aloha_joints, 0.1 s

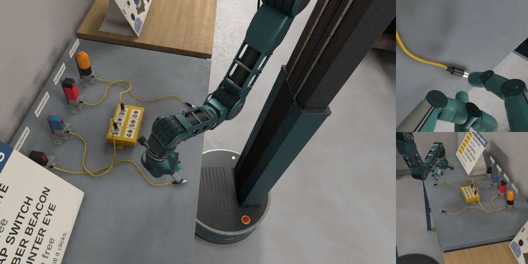R joints -42 17 97 -11 -101 -148, 345 248 57, -39 -7 -92, -91 -9 40, 28, tips 0 30 107, 16 9 153, -16 9 153. Torso joints 751. Base. Camera 409 663 856, -16 -58 -80, -99 10 12
[-0.725, 0.305, 1.692, -0.193, -1.771, -2.591, 0.19, 0.000, 0.030, 0.107, 0.016, 0.009, 0.153, -0.016, 0.009, 0.153, 0.751, 0.000, 0.000, 0.000]

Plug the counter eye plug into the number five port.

[-0.714, 0.320, 1.673, -0.138, -1.788, -2.600, 0.19, 0.000, 0.030, 0.107, 0.016, 0.009, 0.153, -0.017, 0.010, 0.153, 0.751, 0.000, 0.000, 0.000]
